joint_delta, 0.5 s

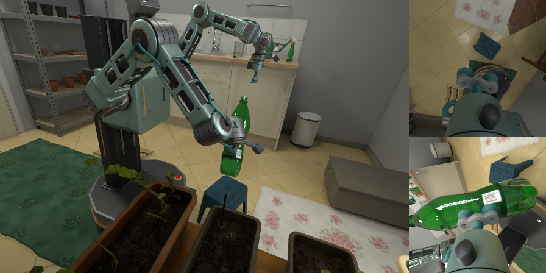R joints 132 10 -6 94 -63 -34 24, 550 -121 742, -8 79 -61, 5 -61 -79, 0. L joints 161 12 7 94 33 -65 -28, 524 320 890, 0 0 -100, 0 -100 0, 40. Torso joints 355. Camera 669 -770 1088, -31 84 -45, 92 37 7

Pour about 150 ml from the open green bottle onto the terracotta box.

R639520378528537406527500 L501501500501500501500500
